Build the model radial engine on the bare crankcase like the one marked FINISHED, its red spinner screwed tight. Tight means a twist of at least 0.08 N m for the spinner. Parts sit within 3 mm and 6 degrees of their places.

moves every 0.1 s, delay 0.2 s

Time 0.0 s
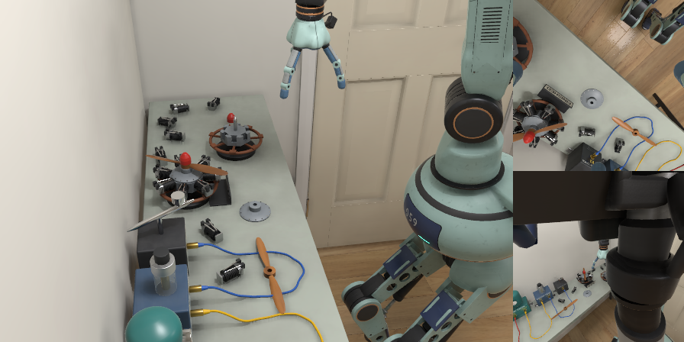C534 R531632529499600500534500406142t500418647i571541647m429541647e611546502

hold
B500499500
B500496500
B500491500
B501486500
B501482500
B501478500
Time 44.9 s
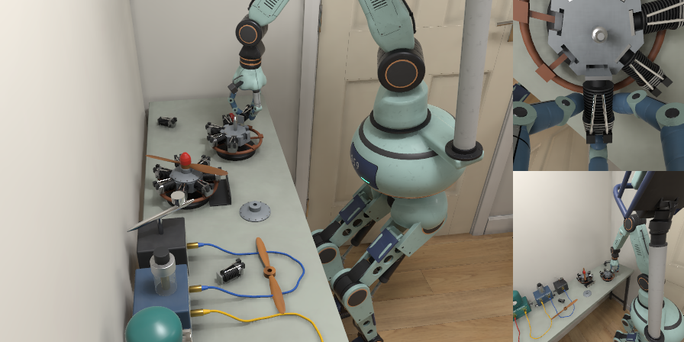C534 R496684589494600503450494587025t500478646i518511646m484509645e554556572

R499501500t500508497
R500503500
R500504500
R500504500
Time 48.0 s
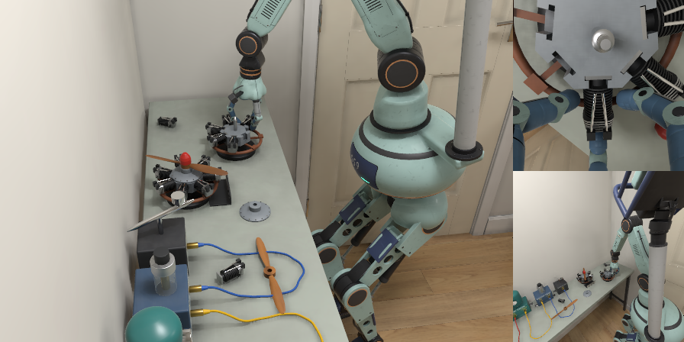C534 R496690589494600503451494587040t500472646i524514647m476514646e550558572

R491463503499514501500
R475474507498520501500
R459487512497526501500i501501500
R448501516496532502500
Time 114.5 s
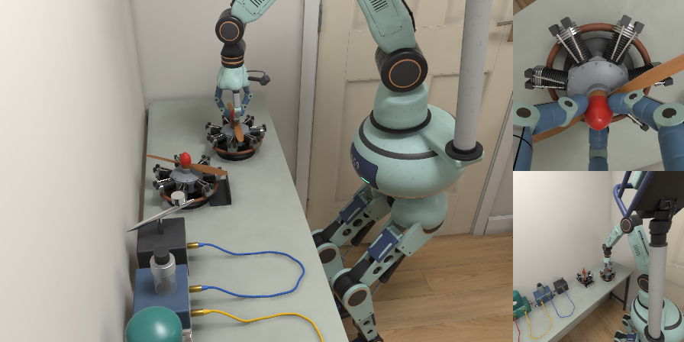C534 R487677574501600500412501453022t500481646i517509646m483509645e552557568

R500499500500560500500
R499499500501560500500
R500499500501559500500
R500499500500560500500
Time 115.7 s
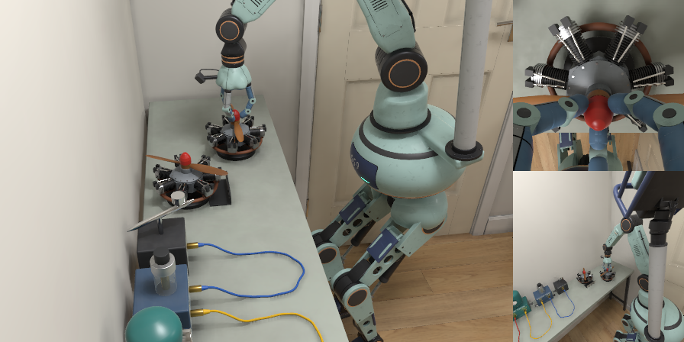C534 R487678574500600499557501582022t500481646i517509646m483509646e552557568

R500499500500556500500
R500499500500535500500
hold
Rt500509496i488495494m511493494
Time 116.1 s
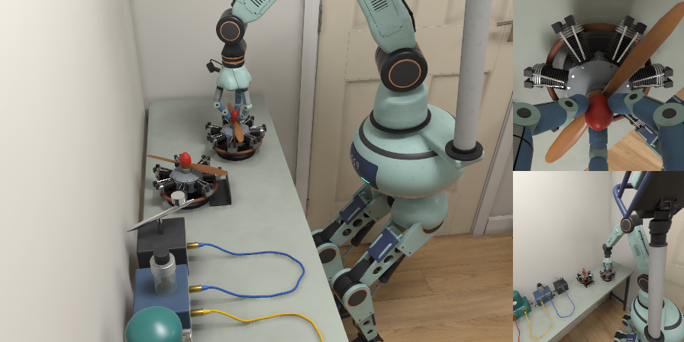C534 R487678574500600500599501514022t500481646i517509646m483510646e552557568

R500499500500500500500t500507497i490496495m508495496
hold
Rt500505498i493497497m507496497
Rt500502499i497499499m503498499
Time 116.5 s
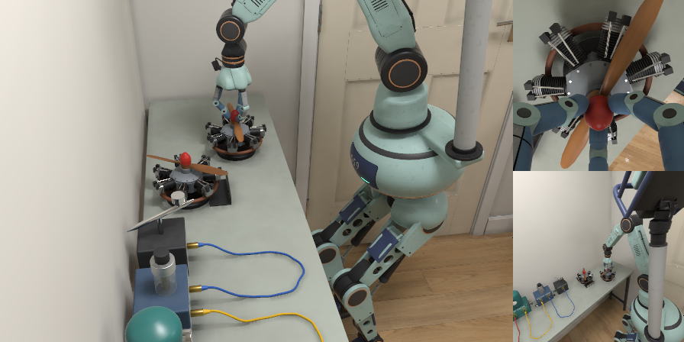C534 R487678574500600500600500510023t500481646i517509646m483510646e552557568

R500499500500499500500t500499500i501500500m499500500
R500499500500498500500t500497500i502501500m497501500
R500499500500494500500t500496500i503502500m497502500
R500499500500474500500
R500500500500453500500t500497500i503501500m498501500
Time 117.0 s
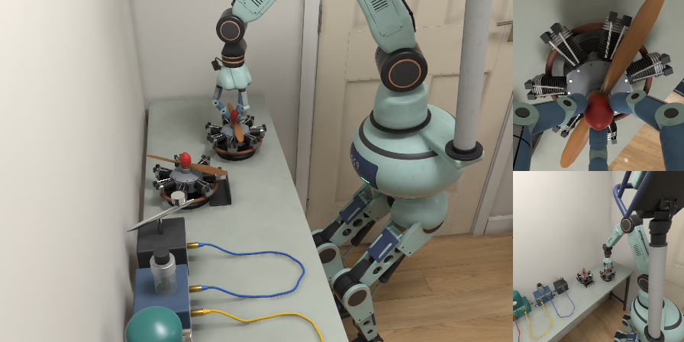C534 R487677574500600500599501513028t500478646i519511646m481511646e552557568

R500500500500442500500i502501500m498501500
R500500500500440500500t500498500i502501500
R500500500499441500500
R500500500499441500500
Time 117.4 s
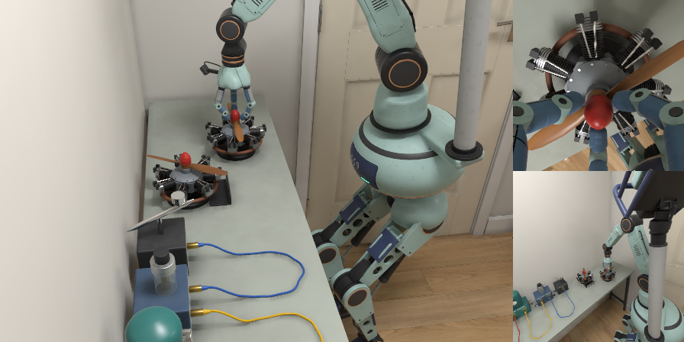C534 R487677574500600500568500573034t500475646i522512646m478512646e552557568

R500500500500441500500
R500500500500441500500i500501500
R500500500500441500500
R500500500499441500500
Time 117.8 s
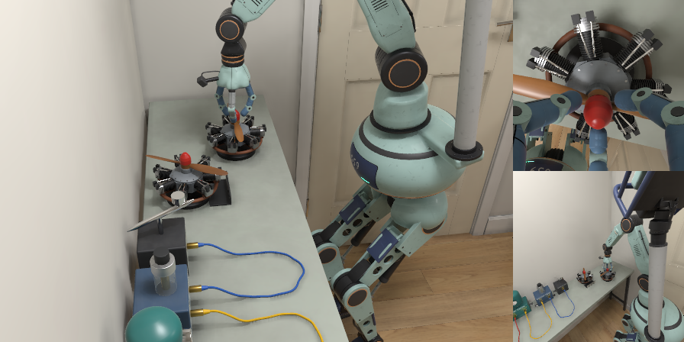C534 R487677574500600500486500599036t500474646i523513646m478513646e552557568

R500500500499440500500
R500500500500441500500
R500500500500441500500
R500500500500440500500
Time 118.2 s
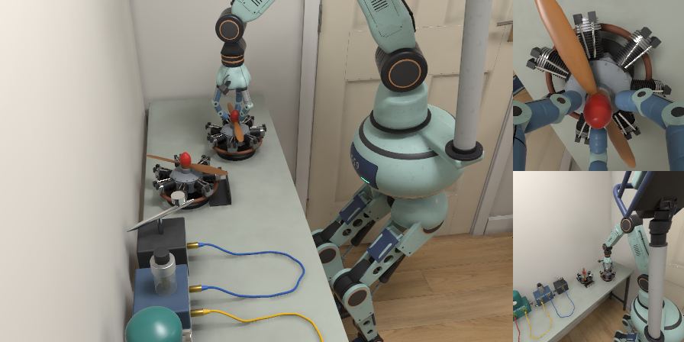C534 R487677574500600500415500552036t500474646i523513646m478513646e552557568

R500500500500440500500
R500500499500441500500
R500500500500440500500
R500500500500440500500
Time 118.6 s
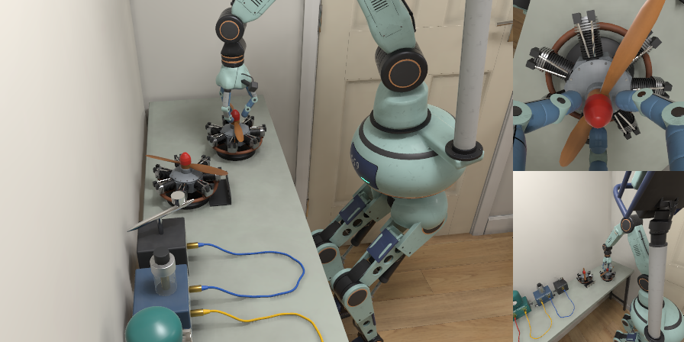C534 R487677574500600500406500466036t500474646i523513646m478513646e552557568

R500500500500440500500
R500500500500440500500
R500500500500441500500
R500500500500441500500
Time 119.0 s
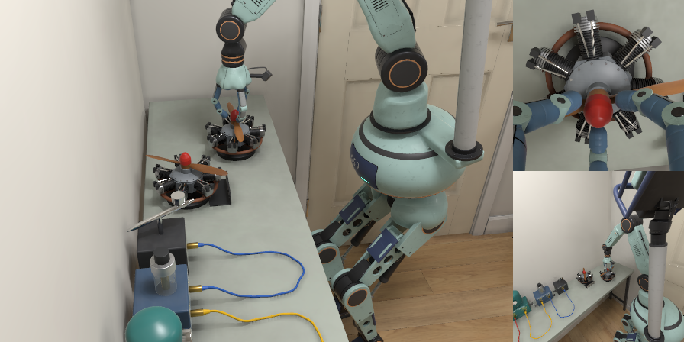C534 R487677574500600501467500405036t500474646i523513646m478513646e552557568

R500500500500441500500
R500500500500441500500
R500500500500440500500
R500500500500445500500
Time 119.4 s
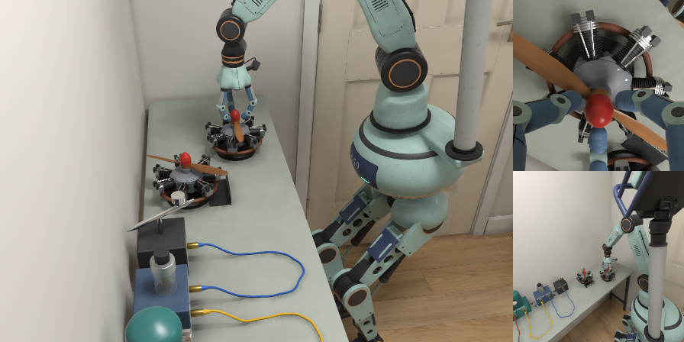C534 R487677574499600500553501415036t500474646i523513646m478513646e552557568

R500500500500465500500
R500500500500488500500
R500500500500498500500
hold
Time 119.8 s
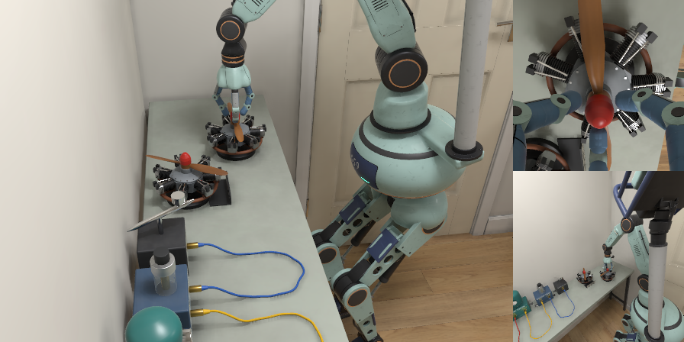C534 R487677574499600500593501463036t500474646i523513646m478513646e552557568

hold
Rt500504500i496497500m504498500
R500501500500501500500t500509500i492495500
R500501500500503500500t500503500i496498500
R500501500500507500500t500504500i496498500m504498500
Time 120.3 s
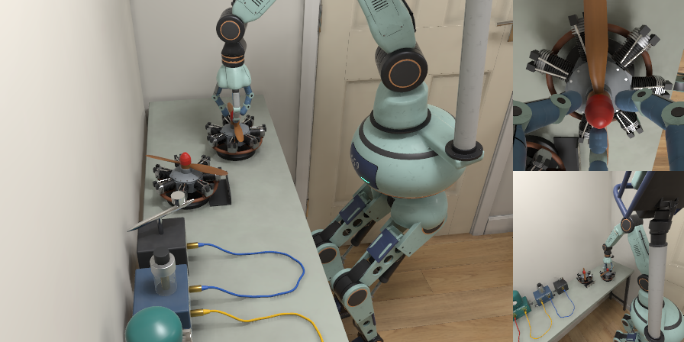C534 R487677574499600500593501464032t500476646i521512646m479512646e552557568

R500501500500526500500t500499501i501500500
R500501500500548500500t500499500i499499499m502499500
R500500500500558500500t500504498i492496497m505496497
R500500500500559500500t500509496i486493494m511493494
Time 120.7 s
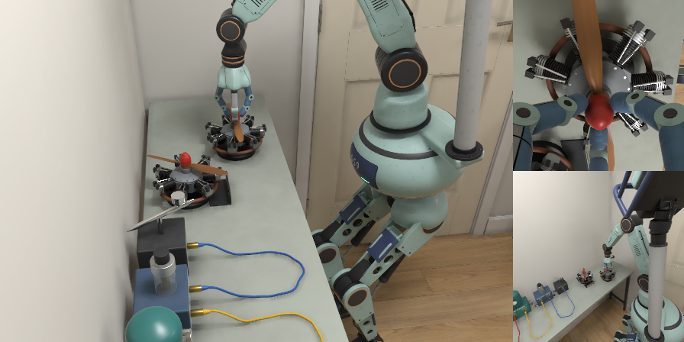C534 R487678574500600500579501439026t500479647i519510647m482511647e552557568

R500500500500560500500t500512494i483491491m515491491
R500499500500559500500t500511495
R499499500500558500500
R499498500500560500500
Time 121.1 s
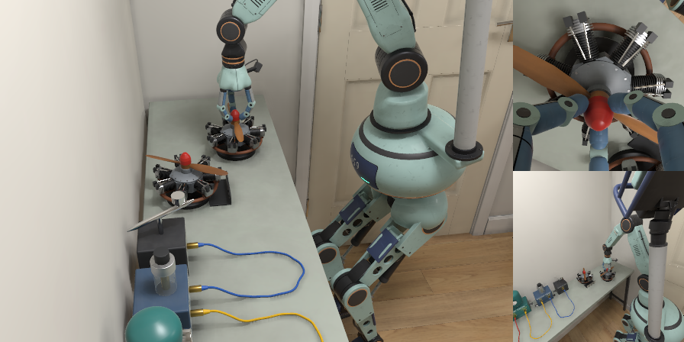C534 R487678574500600500503500400021t500481645i517509646m484510645e552557568

R500498500500559500500m513492493
R500498500500560500500i484493492
R500498500500560500500
R500499500500560500500
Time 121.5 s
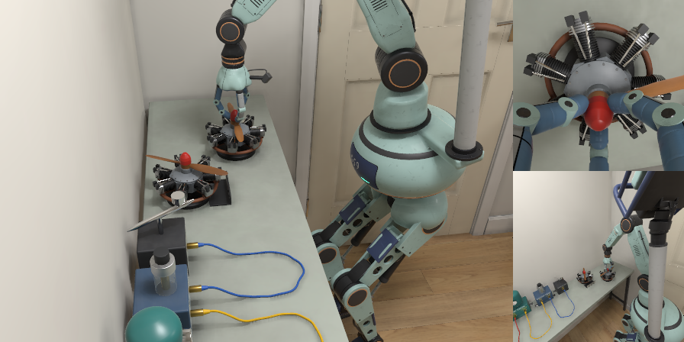C534 R487678574500600500425500434021t500481645i517508646m484510645e552557568

R500499500500560500500
R500498500501559500500
R500498500501560500500
R500499500500559500500
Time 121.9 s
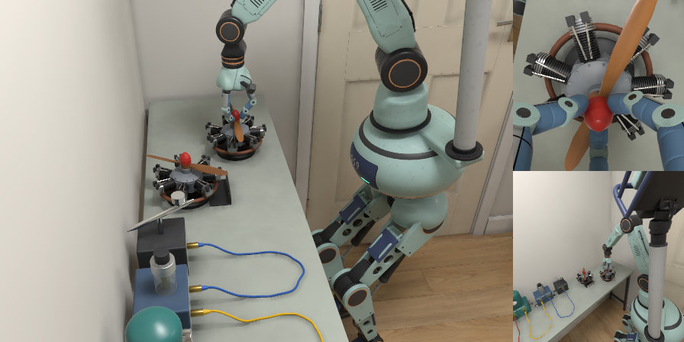C534 R487678574500600500402500518021t500481645i516509646m484510645e551557568

R500499500500559501500
R500498500501559500500
R500498500501559500500
R500499500500559500500
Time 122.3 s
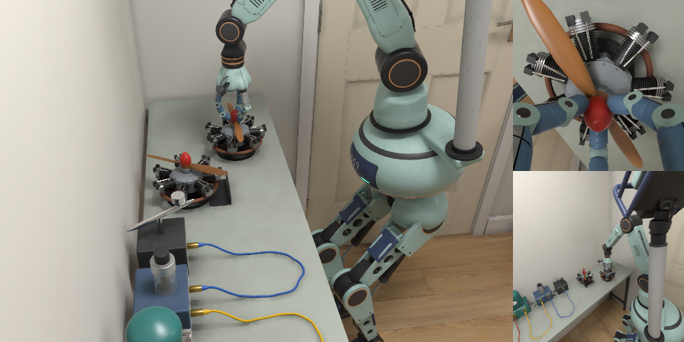C534 R487678574500600500452500587021t500481645i516509646m484510645e551557568

R500498500500559500500
R500498500500560500500
R500499500501559500500
R500499500501560500500
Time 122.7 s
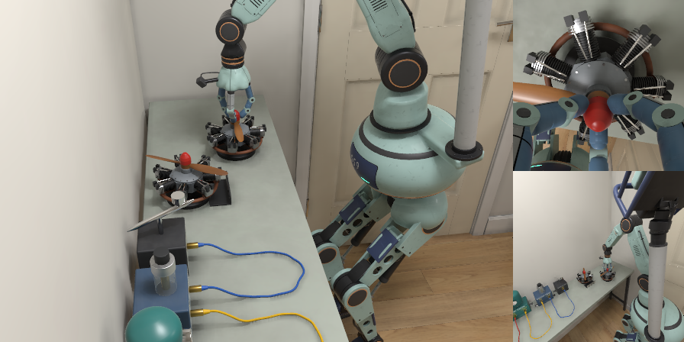C534 R487678574500600500537500593021t500481645i516509646m484510646e551557568

R500498500500558500500
R500498500500554500500
R500499500500535500500
R500498500500514500500
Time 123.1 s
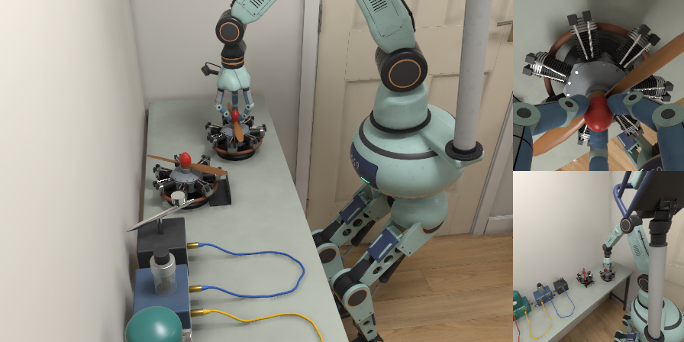C534 R487678574500600500595500531021t500481645i516509646m484510646e551557568

Rt500508496i488493493m512493494
hold
Rt500506498i490494495m509494496
hold
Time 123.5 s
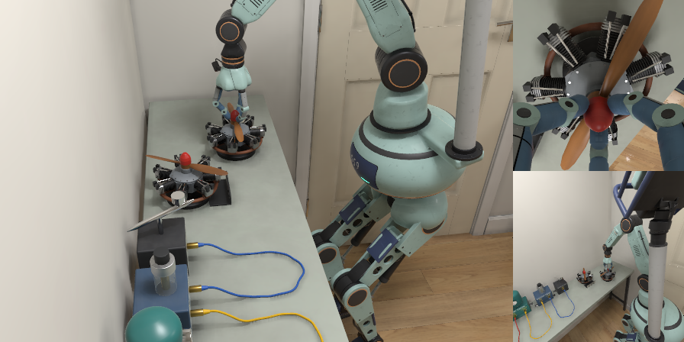C534 R487678574500600500600500510022t500481646i516509646m483510646e551557568

hold
R500497500
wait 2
Rt500506498i491495496m508495496
R500497500500499500500t500502499i497498499m503498499
R500497500500498500500t500499500i501501500m499501500
R500497500500494500500t500497500i503501500m497502500
R500498500500474500500t500495499i504502499m496502499
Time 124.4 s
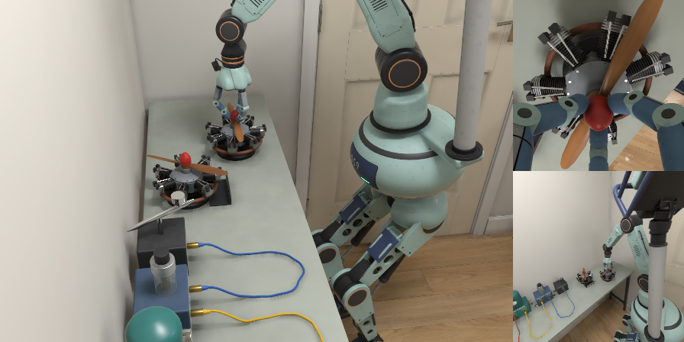C534 R487678574500600500599500511024t500480646i517509647m483510647e552557568

R500499500500453500500t500494500i505503500m496502500
R500500500500443500500t500496500
R500501500500442500500i502502500
R500501499500441500500
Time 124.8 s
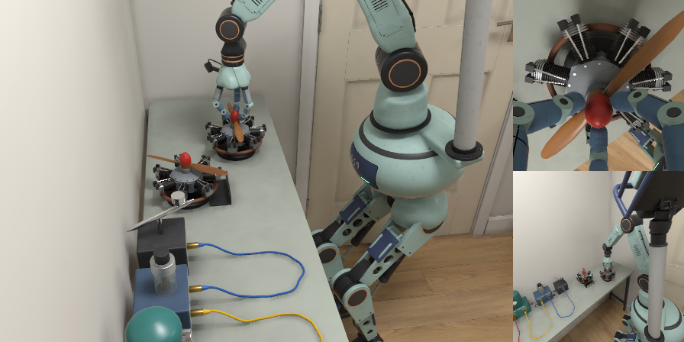C534 R487677574500600500583500555034t500474646i522512646m478513646e552557568

R500500499500441500500
R500500500500442500500
R501500500499442500500
R501500500499442500500
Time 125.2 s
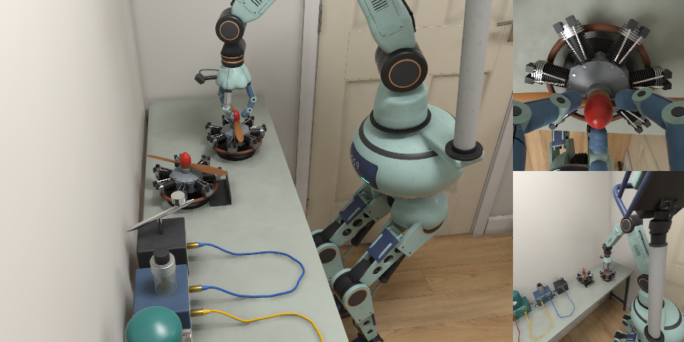C534 R487677574500600501511499599037t500474646i523513646m477513647e552557568

R500500500500442500500
R500500500500442500500
R500500500500441500500
R500500501500442500500
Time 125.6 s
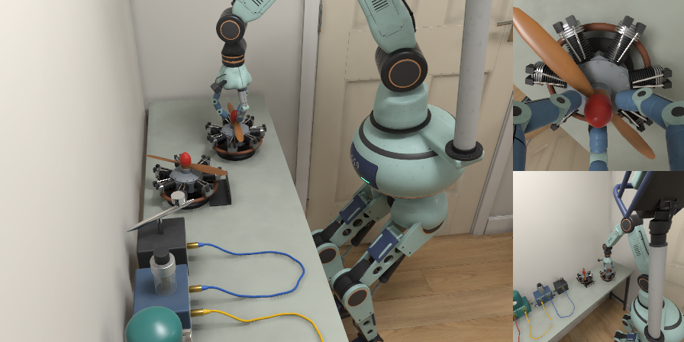C534 R487677574500600500431499572037t500474646i523513646m477513647e552557568

R500500500500441500500
R500500500500442500500
R500500500500441500500
R500500500500441500500
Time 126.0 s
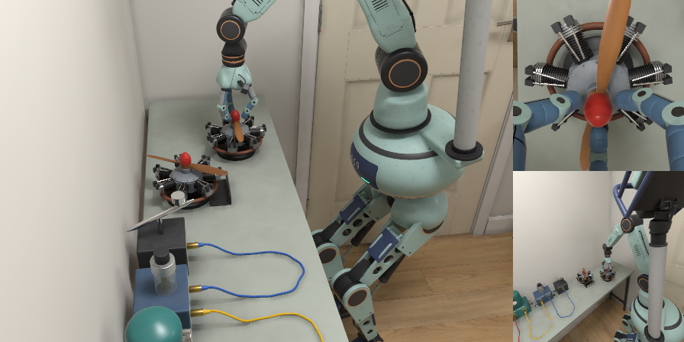C534 R487677574499600500400499493037t500474646i523513646m477513647e552557568

R500500500500441500500
R500500500500441500500
R500500500500446499500
R499500500500465500500
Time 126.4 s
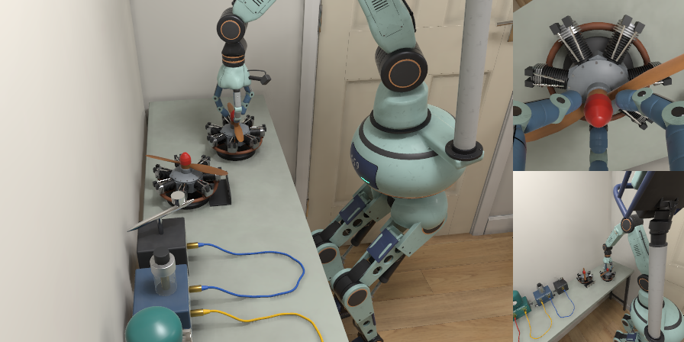C534 R487677574499600500441499419037t500474646i523513646m477513647e552557568

R499500500500488500500
hold
R501500500500500500500
hold
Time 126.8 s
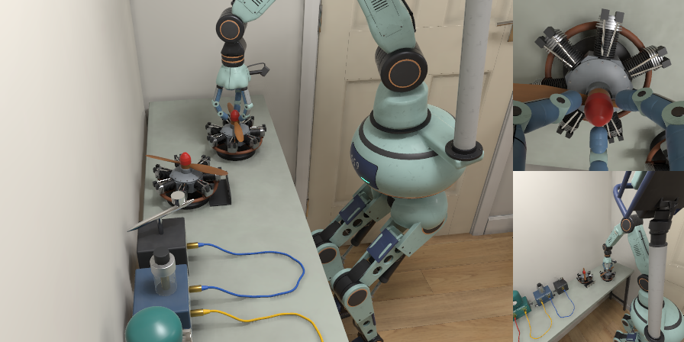C534 R487677574500600500479500402037t500474646i523513646m477513647e552557568

R500500500t500505500i495497500m505497500
Rt500509501i492495501
R500501500500501500500t500504501i496498501m505497500
R500502500500502500500t500505500i495497500m505497500
